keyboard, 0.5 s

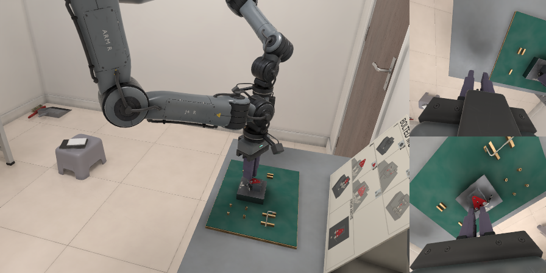R 154 558 776, 0 100 0, -69 0 -72, 13. L 204 507 986, 0 100 0, -22 0 -98, 20. Base. Camera 629, 2 49 87, 100 -3 0

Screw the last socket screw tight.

R> d1 f1 w1 e7 x13
